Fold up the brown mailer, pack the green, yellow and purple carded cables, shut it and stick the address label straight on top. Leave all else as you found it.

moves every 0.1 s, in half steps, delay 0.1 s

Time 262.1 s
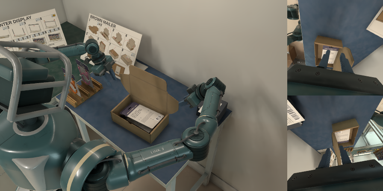C546 R536735464452579538439501421029e534683375 L450742516538591481558493581033e363693495

L521456563470504478500
L523466547478502483500
L513484524
hold
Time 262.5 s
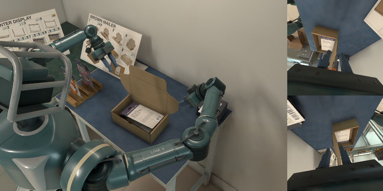C546 R536735464452579538439501421029e534683375 L454734528549578462560501580030e375693496

hold
hold
hold
R505504507500498502500
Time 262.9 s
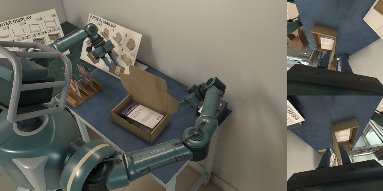C546 R536735464452579538439501421029e534683375 L454734529549579463560500580030e374693496

R506510515 L502504496
R489528521 L518528484
R473546523498500500495 L536550472500500500494
R471548523 L538552472
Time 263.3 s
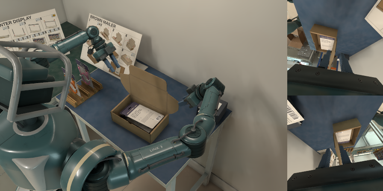C546 R534741468451579537440499420027e532687380 L458739525549579463560501580030e376696495

R476540519500500500484 L528542481500500500481e515514496
R482526514 L518528488e510506497
R489516507500500500485 L509514493500500500485
hold
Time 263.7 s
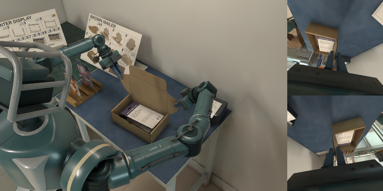C546 R530747471450579536440499420007e530690382 L462746522549579463560501580006e378698494

R500502500
hold
L500502498500498500500
R498504498500510500500 L498502496498490500500
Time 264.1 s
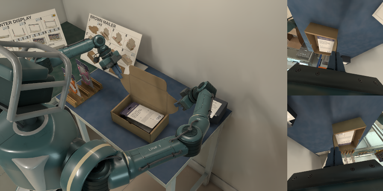C546 R530747471450579536440499420002e530690383 L462746522549579463560500580002e378698494

R495504493500522500500 L495502491498480500500
R489504489500536500500 L494502485500464500500
R484504484498548500500 L492502481500452500500
R478506481500558500500e524464434 L491502475500444500500
